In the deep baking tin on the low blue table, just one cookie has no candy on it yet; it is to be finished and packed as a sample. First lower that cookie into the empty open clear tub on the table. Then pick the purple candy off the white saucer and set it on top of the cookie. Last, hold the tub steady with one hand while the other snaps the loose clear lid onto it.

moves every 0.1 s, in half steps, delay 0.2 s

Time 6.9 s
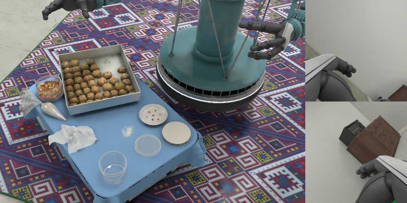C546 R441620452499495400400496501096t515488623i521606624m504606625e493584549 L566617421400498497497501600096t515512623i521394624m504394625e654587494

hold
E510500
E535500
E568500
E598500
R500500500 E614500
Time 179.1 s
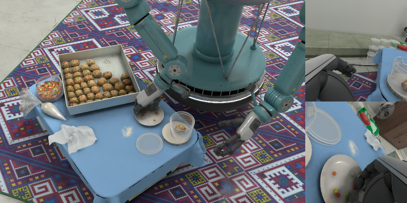C546 R499713443495598519409503459002t518535606i518559608m506543575e486612474 L560706408427565519524500597096t515512623i521394624m504394625e622613445

R500482500495526506500
R501484502491534509500
R500488500491536509500
R500492500493536510500e525500487
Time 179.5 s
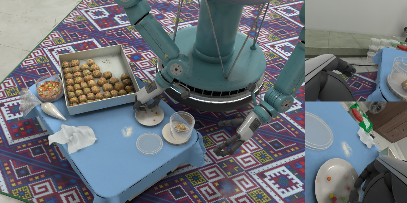C546 R499710443494598516403499475002t518535606i518559608m506543575e487612475 L561706408427565519525500597096t515512623i521394624m504394625e622613445

R498494501494536509500e527498483
R500496500496536508500
R498498501497536510500
R498502501499536508500
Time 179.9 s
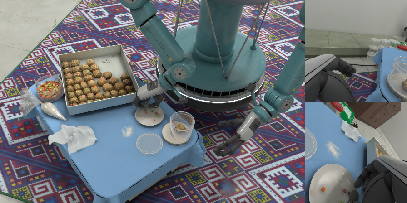C546 R499708443492599514400492501002t518535606i518559608m506543575e493612472 L560706408427565519524500597096t515512623i521394624m504394625e622613445

R498502501499536508500
R500502500499538508500
R501502502498536507500
R500500503498530507500
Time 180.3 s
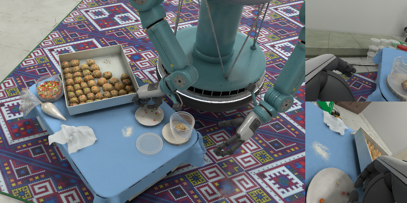C546 R499709443490598515405486528002t518535606i518559608m506543575e502610467 L560706408427565519525500597096t515512623i521394624m504394625e622613445

R498500501499524506500
R500500500500514503500
hold
hold
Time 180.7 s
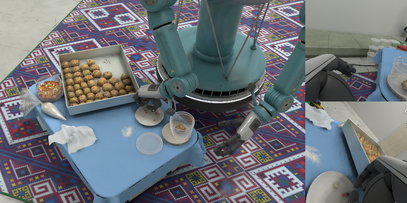C546 R499709443489598516412483545002t518535606i518559608m506543575e509608461 L560706408427565519525500597096t515512623i521394624m504394625e622613445

R500500500500500500500
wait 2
R500504500
R500506500
R500504500e531486482
Re517492490
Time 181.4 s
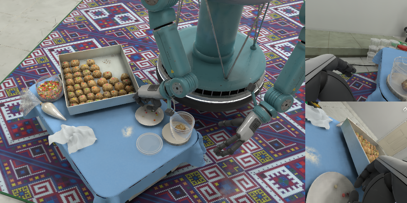C546 R498709443489598516412483545002t518535606i518559608m506543575e511606460 L561706408427565519524500597096t515512623i521394624m504394625e622613445

hold
R500500500
hold
hold
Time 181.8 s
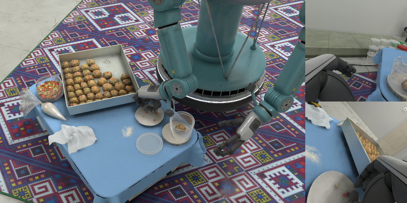C546 R498710444489598516412483545002t518535606i518559608m506543575e513605458 L561706408427565519524500597096t515512623i521394624m504394625e622613445

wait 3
R500504500496494498500
R498502501491488494500
R499498506490484493500
R500500503491488491500
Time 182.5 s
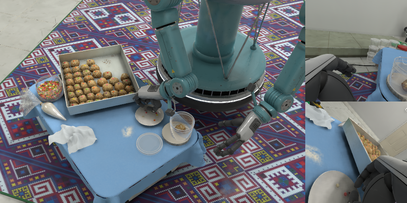C546 R498710443490599512410486542002t518535606i518559608m506543575e506609465 L560706408427565519525500597096t515512623i521394624m504394625e622613445

R501506502491494491500
R500510500494498495500
R500510500
R502510499
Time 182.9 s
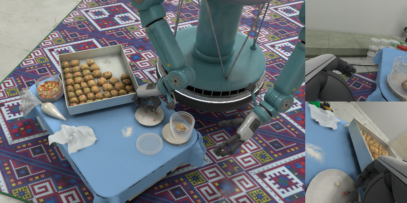C546 R498711444494600506407492537002t518535606i518559608m506543575e499612472 L561706408427565519525500597096t515512623i521394624m504394625e622613445

R500508500
R500504500
R500504500
hold
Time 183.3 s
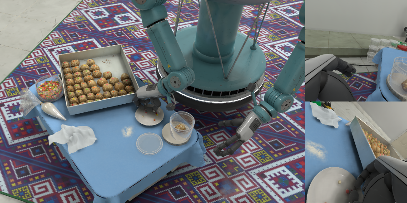C546 R498712444494600506407492537002t518535606i518559608m506543575e501611470 L561706408427565519525500597096t515512623i521394624m504394625e622613445

hold
hold
hold
hold
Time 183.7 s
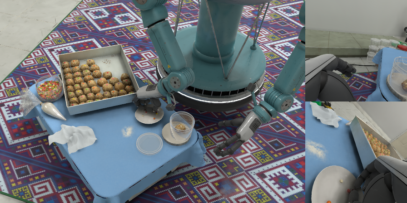C546 R499713444494600506408492537002t518535606i518559608m506543575e502611470 L561706408427565519524500597096t515512623i521394624m504394625e622613445

hold
Ri500500499
hold
hold
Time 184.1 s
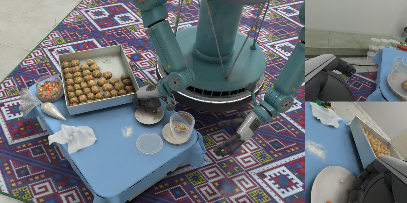C546 R499713444494600506407492537002t518535606i518559608m506543575e502611470 L560706408427565519524500597096t515512623i521394624m504394625e622613445

hold
Ri499501501
R500500500500502497500
hold
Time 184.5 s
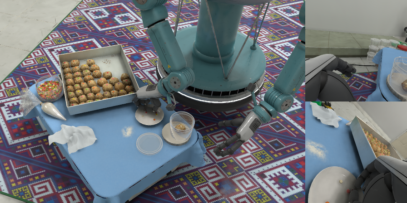C546 R499713444494600506407492537001t518535606i518559607m506543575e502611470 L561706408427565519524500597096t515512623i521394624m504394625e622613445

R498500501i499501501
R498500501
hold
R500498500
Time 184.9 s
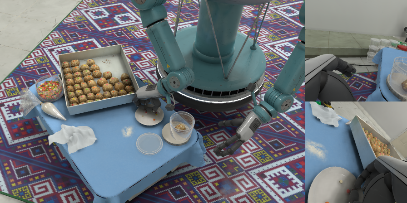C546 R499712444495600506408493538001t518535606i518560608m506543575e501612471 L561706408427565519524500597096t515512623i521394624m504394625e622613445

hold
hold
R500498500i500499500
hold
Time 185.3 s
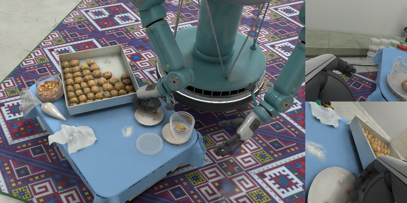C546 R499712444495600506408494538002t518535606i518560608m506543575e500612471 L560706408427565519525500597096t515512623i521394624m504394625e622613445

R500498500
R500498500
R500496500
R500494500
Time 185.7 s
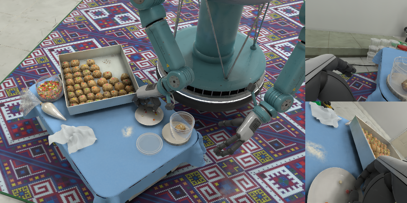C546 R498712444495600506408494538001t518535606i518559608m506543575e500612471 L560706408427565519525500597096t515512623i521394624m504394625e622613445

R500494500
R500492500
R498492501
R500492500
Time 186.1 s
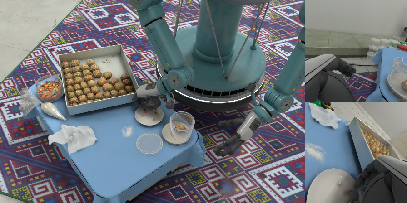C546 R498710444495600506408494538001t518535606i518559608m506543575e498612473 L561706408427565519524500597096t515512623i521394624m504394625e622613445

R502494499
R500496500
hold
hold
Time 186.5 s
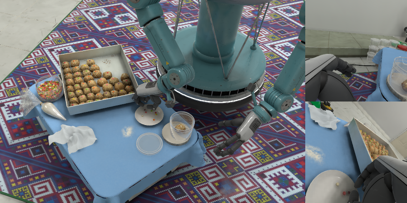C546 R499709444495600506408494538001t518535606i518559608m506543575e497612474 L561706408427565519525500597096t515512623i521394624m504394625e622613445

hold
R500500500502488499500
R499500498504478499500
R497500500507470500500
R499500498508466497500
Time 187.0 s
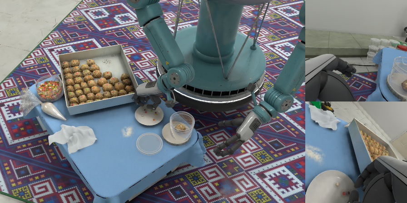C546 R498709444496600507406494533001t518535606i518559608m506543575e496612474 L560706408427565519525500597096t515512623i521394624m504394625e622613445

R500500500508464497500
R498500501509464499500
R500500500509464499500
R499500498508464497500
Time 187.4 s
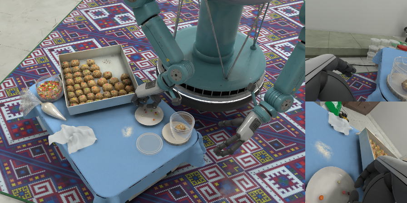C546 R498709444495599511401494508001t518535606i518559608m506543575e493613476 L560706408427565519525500597096t515512623i521394624m504394625e622613445

R499500498509464496500e476498501
R498500501510466497500
R499500498509466499500
R497502500508466497500
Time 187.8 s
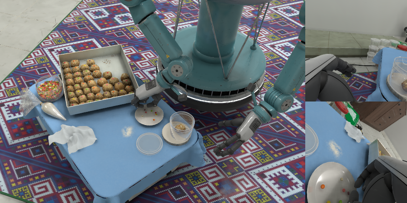C546 R498709444493598516402496481001t518535606i518559608m506543575e488612477 L561706408427565519524500597096t515512623i521394624m504394625e622613445

R500506500508472497500
R500508500504480499500
R500506500502488499500
hold
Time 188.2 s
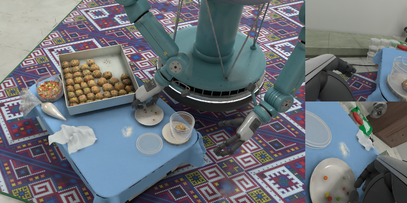C546 R498710444490597520408499460001t518535606i518559608m506543575e486612478 L561706408427565519524500597096t515512623i521394624m504394625e622613445

R500500500
hold
hold
hold
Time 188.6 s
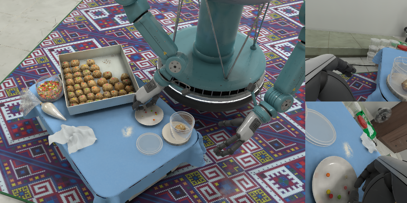C546 R497710444490597520410500457001t518535606i518559608m506543575e485612478 L560706408427565519524500597096t515512623i521394624m504394625e622613445

R500504500
R500508500
R500510500500502500500
R499510498
R500508500
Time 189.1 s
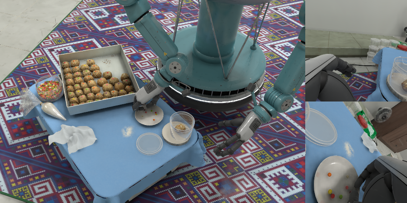C546 R498711444490597520410500457001t518535606i518559608m506543575e486612478 L561706408427565519524500597096t515512623i521394624m504394625e622613445

R500506500
R500506500
hold
R500502500
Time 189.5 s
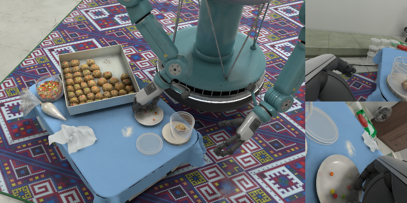C546 R497713444490597520409500458001t518535606i518559608m506543575e488612477 L561706408427565519524500597096t515512623i521394624m504394625e622613445

R498502501
hold
hold
hold
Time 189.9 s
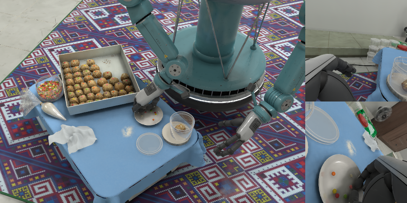C546 R497713444490597520409500458001t518535606i518559608m506543575e488612477 L561706408427565519524500597096t515512623i521394624m504394625e622613445

hold
hold
hold
R502498499
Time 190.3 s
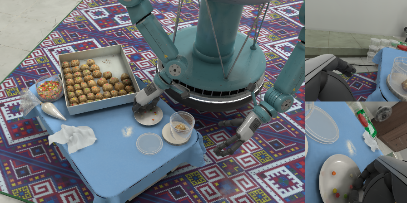C546 R497713444490597520409500458001t518535606i518559608m506543575e488612477 L561706408427565519524500597096t515512623i521394624m504394625e622613445

R500494497502498499500
R499492498
R498492501
R500494503502488496500
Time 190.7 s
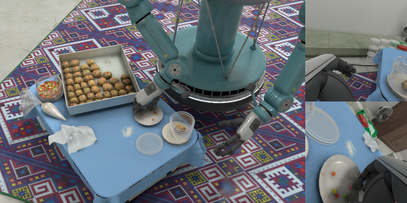C546 R497712443490597521410500457001t518535606i518559608m506543575e487612477 L560706408427565519525500597096t515512623i521394624m504394625e622613445

R500498500504474492500e465494503
R497500500506466491500
R497500500507464490500
R497500500507464490500
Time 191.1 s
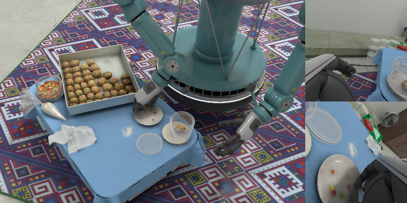C546 R497712444491597522418505444001t518535606i518559608m506543575e481611478 L560706408427565519525500597096t515512623i521394624m504394625e622613445

R497500500506468491500
R500502500504480495500
R500504500
R502506499
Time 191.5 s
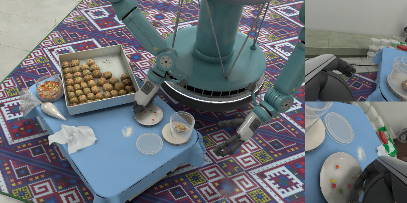C546 R497712444492597524432513428001t518535606i518559608m506543575e475610479 L561706408427565519524500597096t515512623i521394624m504394625e622613445

R500508500
R500506500
R500504500
hold
